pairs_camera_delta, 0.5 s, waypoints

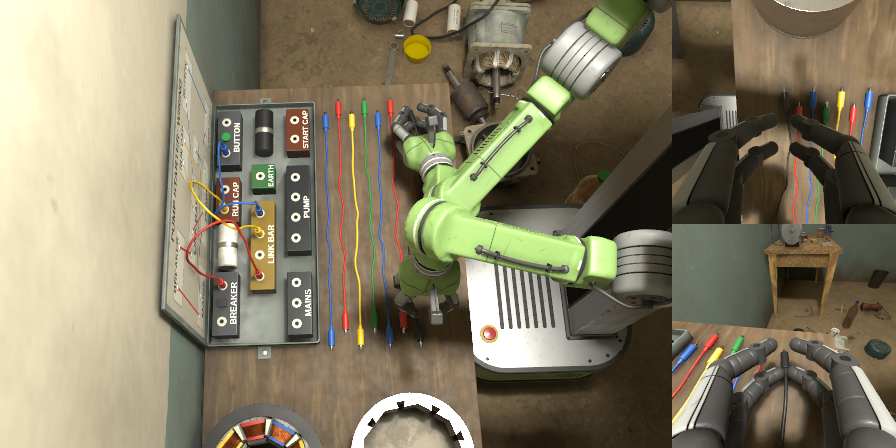R 150 -203 1367, -16 -67 72, 98 -18 5, 13, tips 18 -14 147, 18 14 147, -18 11 147, -18 -7 145. L 147 130 1198, 2 49 87, -100 3 1, 13, tips 18 14 147, 18 -14 147, -18 -14 147, -18 15 147. Base. Camera 1274, -2 -33 -94

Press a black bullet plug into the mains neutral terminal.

R: position x=-6 y=-2 z=-19 rotation rx=-29.5 ry=+5.1 rz=+3.9 grip=+1 thumb thumb_x=+0 thumb_y=+0 thumb_z=+0 index index_x=+0 index_y=+0 index_z=+0 middle middle_x=-4 middle_y=-8 middle_z=-3 ring ring_x=-1 ring_y=+8 ring_z=-3 | L: position x=+1 y=+10 z=+7 rotation rx=-8.4 ry=+0.2 rz=+0.1 grip=+1 thumb thumb_x=+0 thumb_y=+0 thumb_z=+0 index index_x=+0 index_y=+0 index_z=+0 middle middle_x=+0 middle_y=+0 middle_z=+0 ring ring_x=+0 ring_y=+0 ring_z=+0 | base forward=+0 left=+0 turn_left=+0.0
